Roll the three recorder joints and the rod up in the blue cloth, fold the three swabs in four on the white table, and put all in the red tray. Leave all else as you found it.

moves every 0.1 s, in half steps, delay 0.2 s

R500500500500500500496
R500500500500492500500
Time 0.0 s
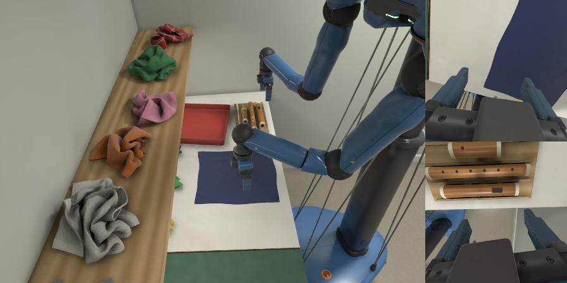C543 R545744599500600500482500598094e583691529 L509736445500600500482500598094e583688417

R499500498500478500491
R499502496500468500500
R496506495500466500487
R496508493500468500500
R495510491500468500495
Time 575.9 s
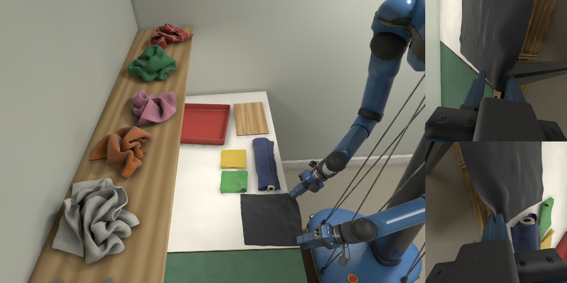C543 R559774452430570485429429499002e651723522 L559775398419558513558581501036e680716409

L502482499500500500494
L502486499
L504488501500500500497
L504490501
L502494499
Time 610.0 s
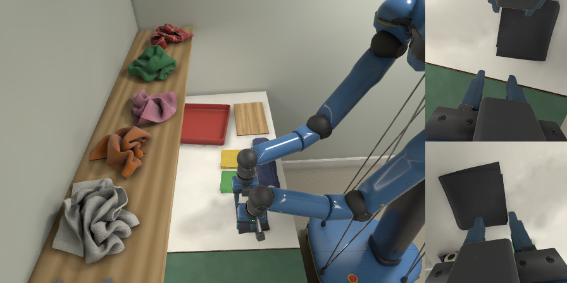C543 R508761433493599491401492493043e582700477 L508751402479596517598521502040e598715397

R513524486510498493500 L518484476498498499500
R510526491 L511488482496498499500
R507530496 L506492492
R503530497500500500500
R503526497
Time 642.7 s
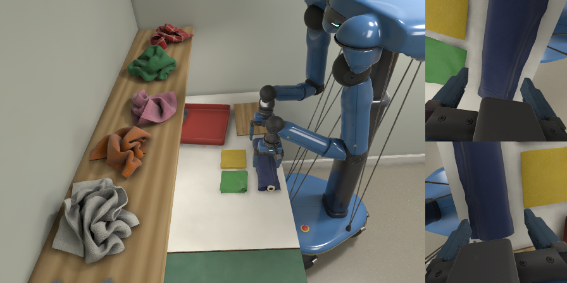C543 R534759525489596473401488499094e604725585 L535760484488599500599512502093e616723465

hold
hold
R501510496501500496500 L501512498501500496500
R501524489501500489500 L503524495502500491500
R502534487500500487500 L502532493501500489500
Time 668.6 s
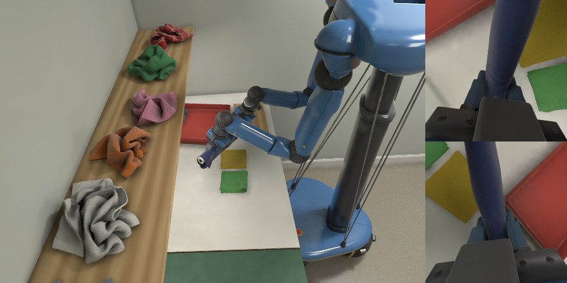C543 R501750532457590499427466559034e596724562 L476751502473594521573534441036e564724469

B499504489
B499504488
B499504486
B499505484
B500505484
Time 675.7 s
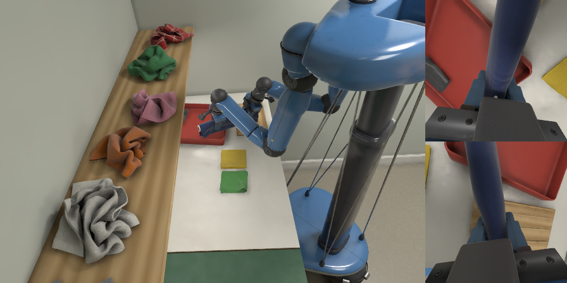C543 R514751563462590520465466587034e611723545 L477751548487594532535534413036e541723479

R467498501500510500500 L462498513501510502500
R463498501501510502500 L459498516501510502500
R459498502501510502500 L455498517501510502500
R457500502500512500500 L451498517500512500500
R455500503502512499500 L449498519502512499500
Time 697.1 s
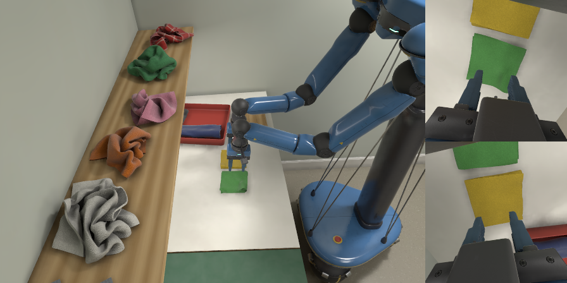C543 R502757512489599500401489499045e583706540 L502756477489599500599511501046e586710462

R494534493500502492500 L492534494500506492500
R494538493500502492500 L493538496500506494500
R494540495500502494500 L496540499500504494500
R498542499500502494500 L496542501498504494500
R498540501 L498540501499502496500
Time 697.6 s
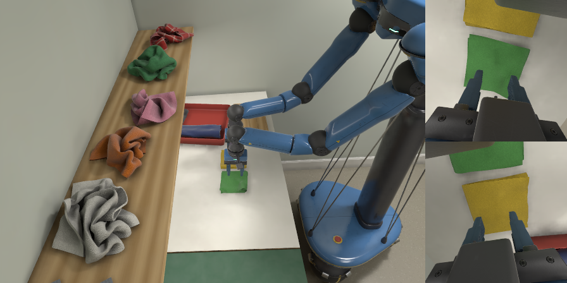C543 R501764511496600500400496501045e578702539 L500764476496600500600504496046e581707462

R498532501499502498500 L498532501
R499522498 L499522498
R501512498 L502512499
R502506499 L502506499
L502504501
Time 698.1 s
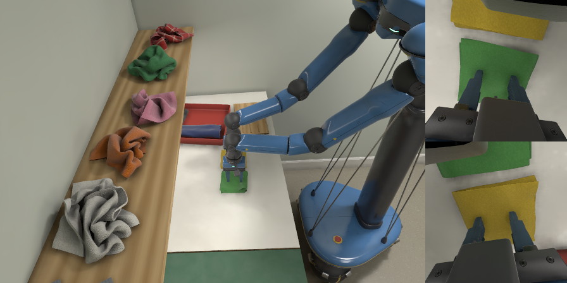C543 R500774511500600500400500503045e573697537 L500774476500600500600500494046e578704463

L500502500
hold
L500502500
hold
hold
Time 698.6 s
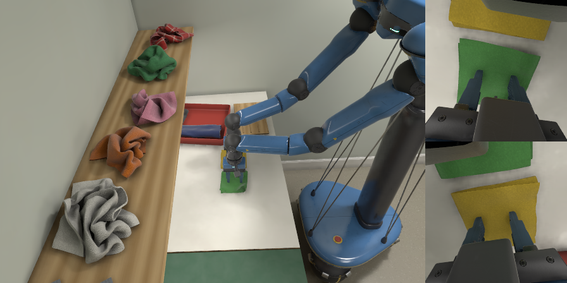C543 R500775511500600500400500503045e573697537 L500775476499600500600501494046e578704463

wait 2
R506502500 L506502500
R515502500500498500500 L516502499
R527502500 L529502498500498500500
R540502503 L539502497
R551502504500498500500 L551502495500498500500
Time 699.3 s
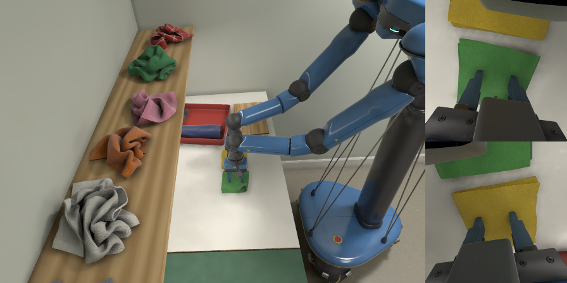C543 R502775511500600500400500502045e575699538 L502775476499600500600501495046e579705462

R557502504 L559502495500498500500
R563502502 L565502493500498500500
R568502503 L569502492499498498500
R572502504500498500500 L573502493499496498500
R574502505 L576502494
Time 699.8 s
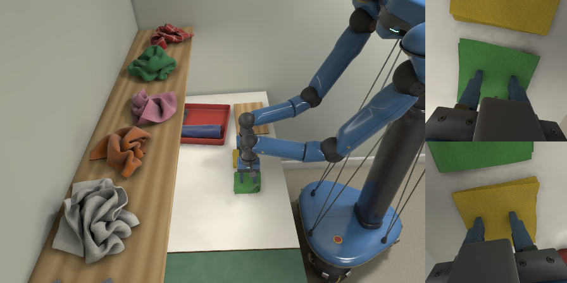C543 R519775511499600500400499501045e593713542 L518775475499600500600501497046e597717460

R574502503 L575502493500498500500
R570504504 L573502493
R566504504501498498500 L569504494500498500500
R561502503 L561502495
R551502504 L553502495499498498500
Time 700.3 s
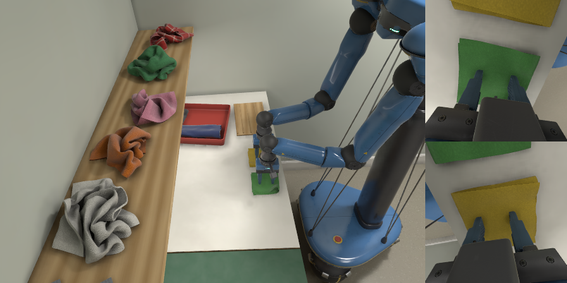C543 R536775512499600500400499500045e607720546 L536775473499600500600501499046e613722457

R543502504500498500500 L544504495
R532502501 L532504497500496500500
R521502500 L520502498
L510502499
R502502501
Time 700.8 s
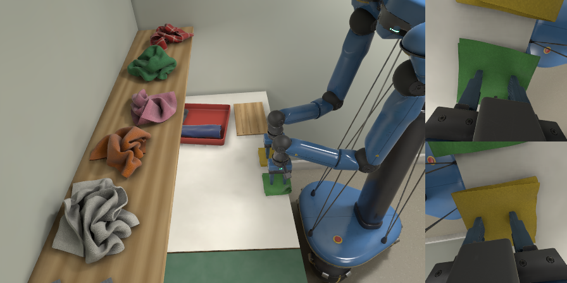C543 R547775512499600500400499498045e618723550 L548775472499600500600501502046e626725454

hold
hold
R502494501 L502494499
R502484501 L502484499
R500476500 L500476500
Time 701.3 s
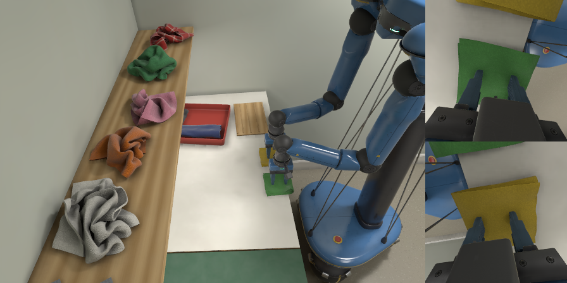C543 R548775512500600500400500498045e618723551 L549775472499600500600501502046e626725454

R499472498499500502500 L500472500501500502500
R504474499497500511500 L504474499503500512500
R509478502494498523500 L508478500504500522500
R515478502494498529500 L515478502504502528500
R521478500494500531500 L521478502505502530500
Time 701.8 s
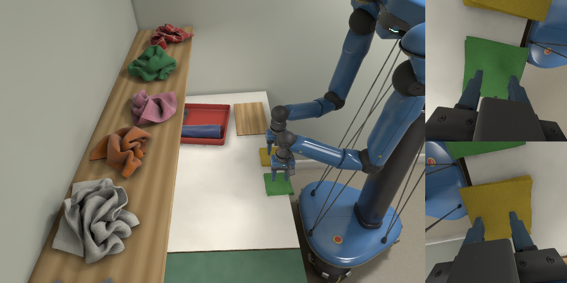C543 R548769512494600498400494498045e620724551 L549769472493600501600507502046e628725454

R525480501494500531500 L525480501505502532500
R525484501494498529500 L525484501505502530500
R525488501494498529500 L525488499505500530500
R523494501494498529500 L523494500505500530500
R523498501493498527500 L523498501504502528500
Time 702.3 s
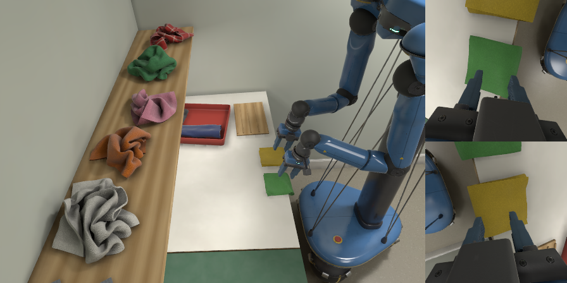C543 R555763513466594493406465498045e637726561 L555763472465594506594535501046e649725449

R523502500495498524503 L523502501504502526503
R523506500495498524500 L525506501503504524500
R523510501495496524500 L525510499503504524500
R523510501497496524500 L523510500504502526500
R521510500497498524500 L519510501504502526504
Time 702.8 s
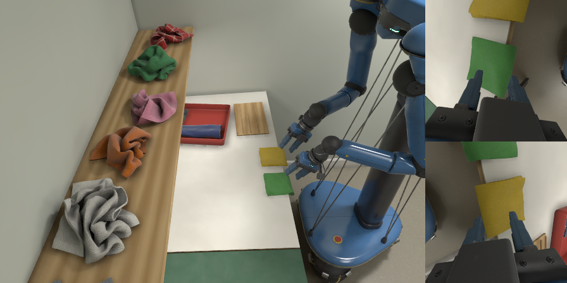C543 R561764513443582487418443499047e650723574 L562764472443582510582557501046e669719441

R515508500495498526500 L515508500503502524500
R508504500495496524500 L511504501502504522500
R504502501498498513500 L504502501502502514500
L500500500502500506500
hold
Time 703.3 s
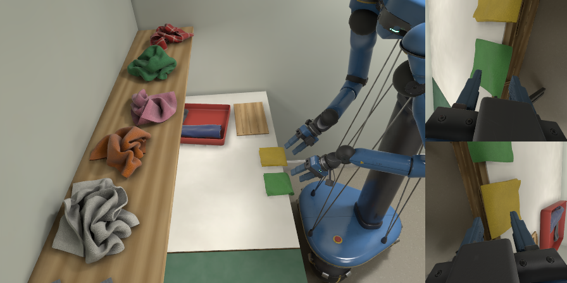C543 R565766513427566483433426499048e655719587 L566766472427567514568574501050e681711433

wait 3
R500500500
hold
hold
R496506501501500502505 L498506499500500500503
R494514502501500502508 L496514499500500500507
R492522502 L492522500501500502500
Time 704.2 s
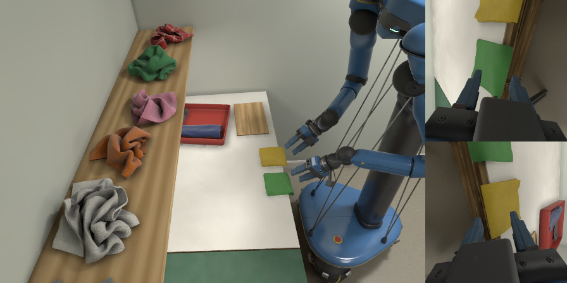C543 R565766513427566483433426499048e655719587 L566766472426566514567575501050e681711433

R490528503498500501511 L490526501501500502510
R490528503499500502500 L490528501
R490526501 L489528499499500502500
R490522501 L489524499
R488516501 L489522499500500500500
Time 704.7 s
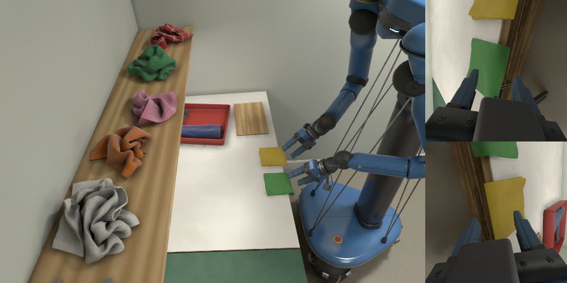C543 R563772513426565483434425499059e655720586 L564772472425565514566575502060e679713435

R487512500 L489518499
R485508498 L485512500
R479504500 L479506500
R475498499 L473500500
R473496500 L473496500
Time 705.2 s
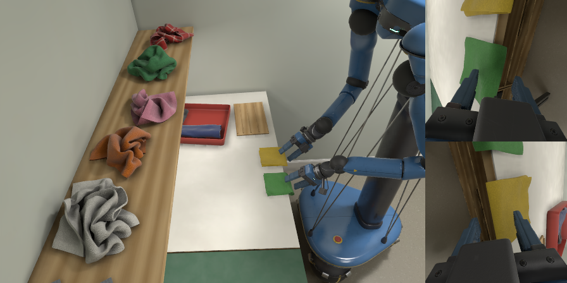C543 R559776513426565483435424499059e655721581 L560778472425564514565576501060e675716439

R477494500 L479494498
R487484500 L485482500
R496476499 L496472501
R500474500 L500468500
R500476500500500500486 L502472499500500500485
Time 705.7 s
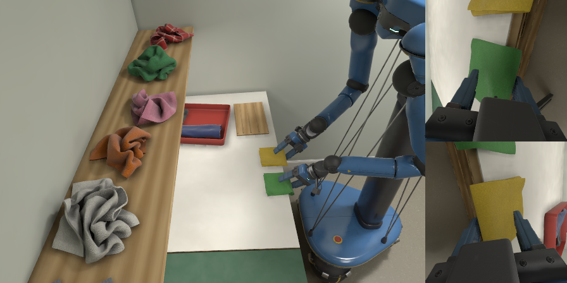C543 R553774513426565483434424499059e654722578 L554775472425565514565576501060e673717441

R502488499 L502484499
R506500500500500500470 L504498501500500500470
R508506500 L506506500
R511508501500500500471 L511508501500500500462
R511508501 L511508501
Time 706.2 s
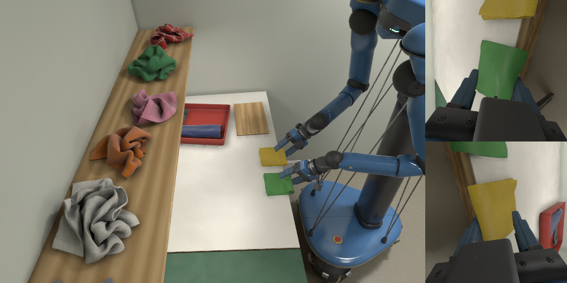C543 R554770513426565483434424499047e654721579 L555770472425565514565576501057e674717441

R508506500500500500490 L508508500500500500481
R508506500 L508506500
R508506500500500500495 L508506500500500500495
R506506500 L506506500
R506508500 L504506501
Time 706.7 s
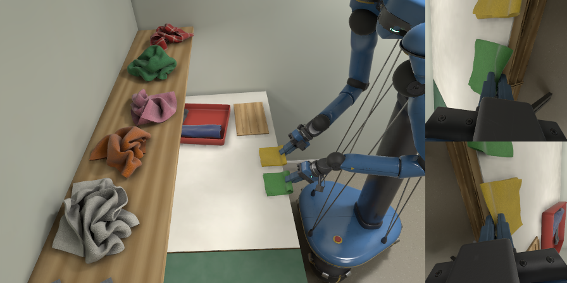C543 R556772513426565483435424499008e655721580 L557773472425565514565576501008e675716440

hold
hold
L500500500
hold
hold
R498494501 L498492501
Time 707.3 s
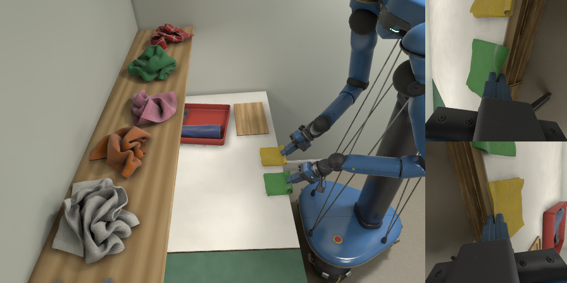C543 R558773513425564483435424499003e655721581 L558774472425565514565576501004e676715439

R496484501502500499500 L496482499
R490470501502502501500 L491470498499498502500
R485460498 L487460500
R483456499 L484456501
R483456499501502502500 L481456499499500502500
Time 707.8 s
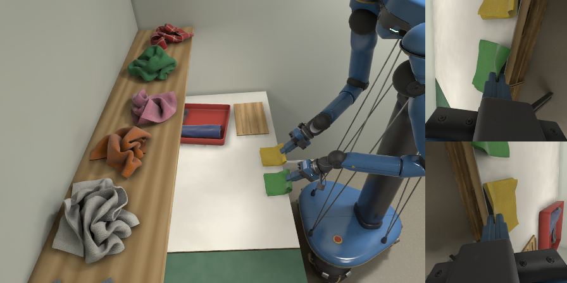C543 R556769513425564484435424499003e655721581 L557769472424564513565576501004e676715439

R481456499501500502500 L483456499498498501500
R479458500 L482458497
R477456499500498500500 L479456494500498500500
R476454497 L477454492500498500500
R472456496501498502500 L476456490502498499500
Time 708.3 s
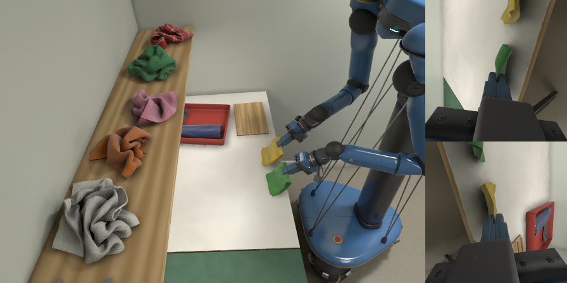C543 R551757513425564484436423498003e654722578 L552757471424564512564576501004e673717440

R469458494 L476460488501496498500
R467464495500498500500 L476464488
R465470494500496500500 L476468488500498500500
R458476492500496500500 L479476485500496500500
R450480488500494500500 L478478483499494498500
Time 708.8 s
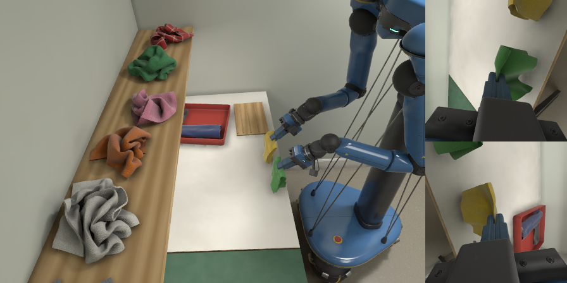C543 R541745512425563482436423496003e648724570 L545745468424565510565576504004e666720446

R442482482500494500500 L477480478499492498500
R432482476500494500500 L476482474499492498500
R424482470500492500500 L475482472499492498500
R419484466500492500500 L474482470500492500500
R416486462500494500500 L476484468500494500500
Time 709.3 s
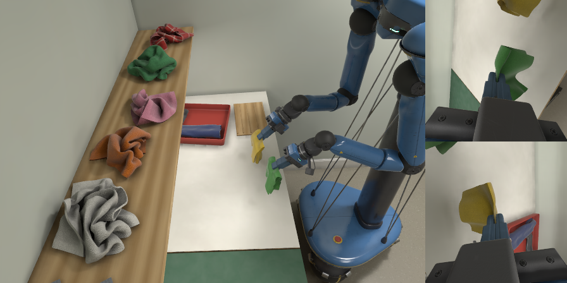C543 R526740507426563478436423493003e637725561 L539740463425566506566575507004e660722449

R416486462500494500500 L478484467501494498500
R416486462500494500500 L478484467501492498500
R418486464500492500500 L478486469499492498500
R425488464498492501500 L481490472499492498500
R432490468498494501500 L484490473499492498500
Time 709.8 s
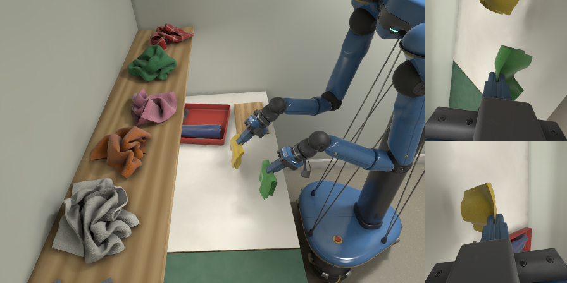C543 R503737497428564473437424489003e615723549 L532736454426567501567574512004e652724452

R442492471501494502500 L487490477500494500500
R453492476501492502500 L491492482500494500500
R468494484500492500500 L494494487499492498500
R481496491500494500500 L495496491499492498500
R491500497
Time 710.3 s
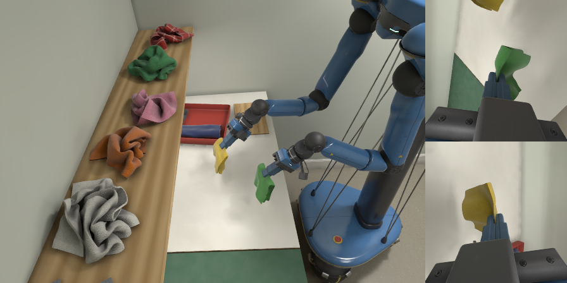C543 R486734489430563468438423484003e598716542 L528733447427568496567573517004e645725453

hold
R502498499
hold
hold
hold
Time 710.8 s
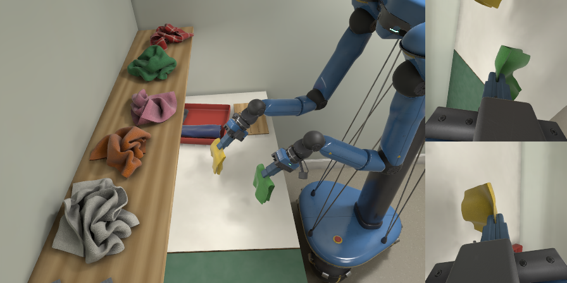C543 R484734488430563467438423483003e596714541 L528733447427568494567572518004e644725452

hold
hold
B501500500
B504498496
L500500500502500499500 B509495489
B514492481
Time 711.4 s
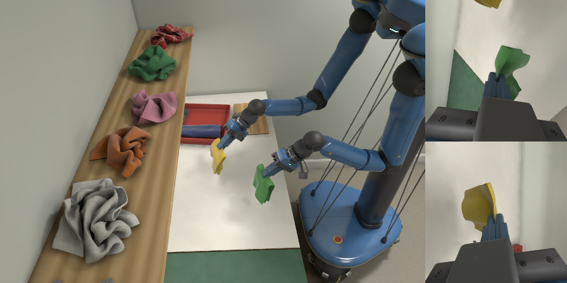C543 R484734488430563467438423483003e596714541 L528733447427568494567572518004e644725452

B520489474
B525485468
L497500503 B530482463
B532481459
B534480456
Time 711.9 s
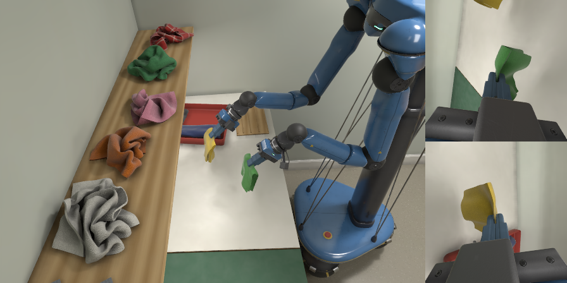C543 R473734510427563474437423489003e590714551 L513733465427569502568572513004e631725459

B535479454
B534479455
B533479456
B532481459
R502498499 B529483463
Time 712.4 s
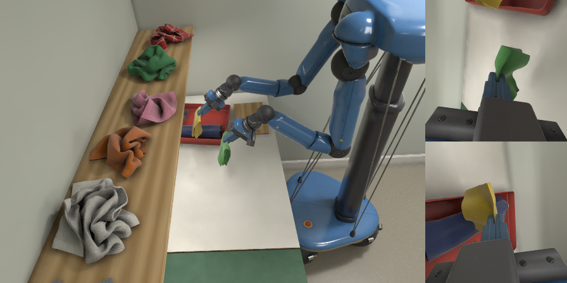C543 R456734559424563488436423501003e579714578 L487733506429569515570572499004e600725480

B524485468
B520488474
B515492481
B509495488
hold
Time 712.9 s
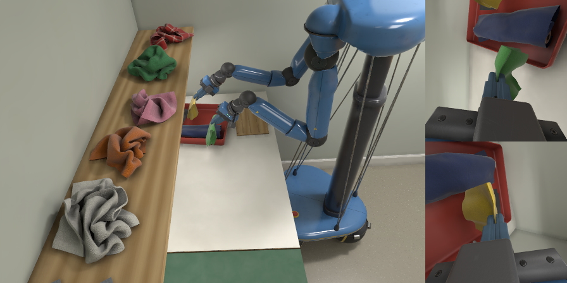C543 R451734588423563496436423508003e575714593 L476733533431569523569572492004e586725492

hold
hold
hold
hold
hold
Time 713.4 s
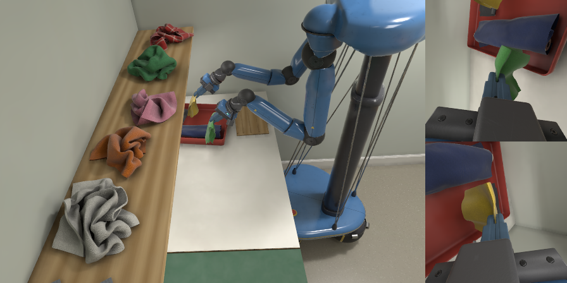C543 R451734590423563497437423509003e574714595 L475733535431569524569572491004e583725495

hold
hold
hold
hold
hold
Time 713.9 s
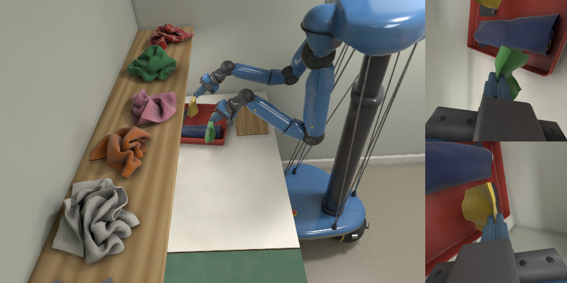C543 R451734591423563497437423509003e574714595 L475733535431569524569572491004e583725495

hold
hold
hold
hold
hold
R492504502
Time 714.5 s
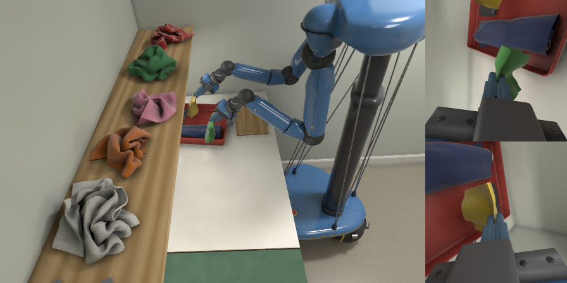C543 R451734591423563497437423509003e574714595 L475733535431569524569572491004e583725495

R483510505
R474516510
R468520512
R466520512
R469520509
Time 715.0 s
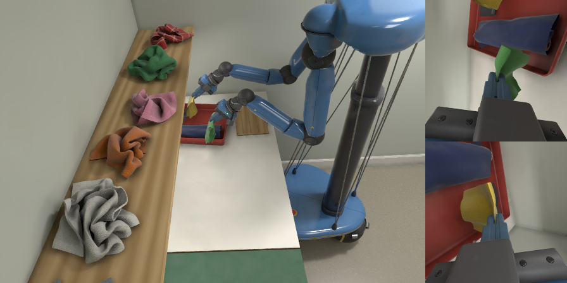C543 R447736592423563497437423509003e572713596 L475733535431569524569572491004e583725495

R475520507
R481520506
R485520505
R486518502
R490518503
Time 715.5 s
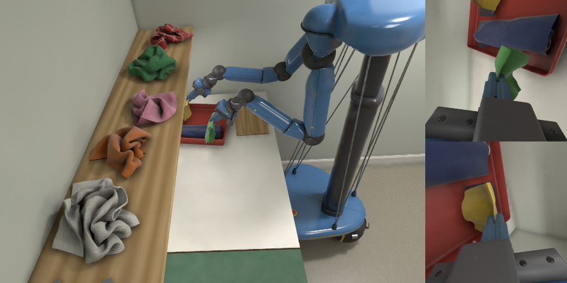C543 R439743594423563497437423509003e565708597 L475733535431569524569572491004e583725495

R494518502
R502514499
R512510499
R520510496
R524510497
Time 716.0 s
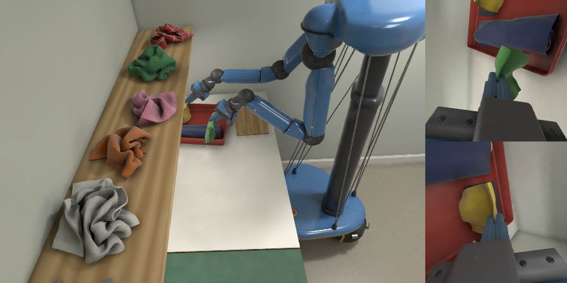C543 R437747595423563497437423509003e563707597 L475733535431569524569572491004e583725495

R526514496499500498500
R524514497
R524516497
R524518497
R526520496499500498500
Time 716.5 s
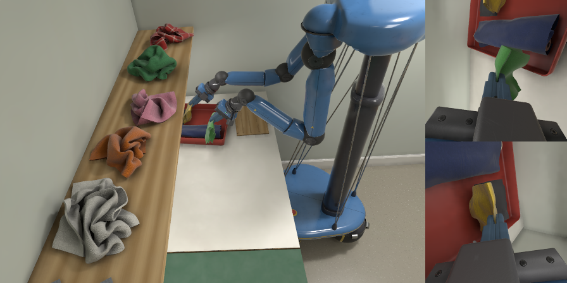C543 R443751594423564497436424509003e569711597 L475733535431569524569572491004e583725495

R526520496
R524522497
R522522496
R522524496499500498500
R522528498501500496500
